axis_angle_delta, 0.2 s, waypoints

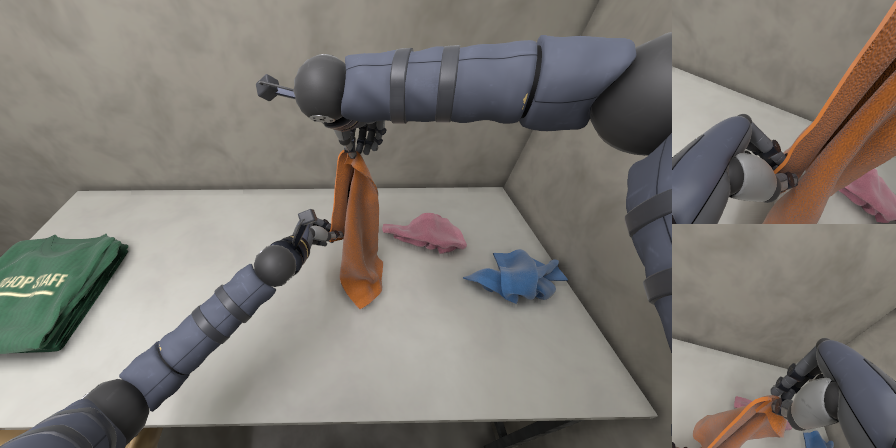R 634 -34 1203, 24 -10 -97, 88 -39 26, 0, tips 12 36 125, 21 51 126, 4 52 126, -12 47 121, -28 49 109. L 613 -2 988, 37 -76 -53, -90 -44 1, 0, tips 15 -38 125, 21 -51 126, 4 -51 126, -13 -47 122, -28 -49 109. Base. Head 0 45. Camera 132 0 1496, 71 0 -71, 0 -100 0

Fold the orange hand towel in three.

right position: 0.0 0.0 0.0; thumb: 0.7 3.4 -1.6; index: -0.2 -2.0 -1.0; middle: 0.1 -1.1 -0.6; ring: 0.0 0.0 0.0
left position: 0.0 0.0 0.0; gripper: 0.1; thumb: 0.4 -3.5 -1.7; index: -0.1 2.0 -0.9; middle: 0.1 0.9 -0.5; ring: 0.0 0.0 0.0; little: 0.0 0.0 0.0
base: 0.0 0.0 0.0
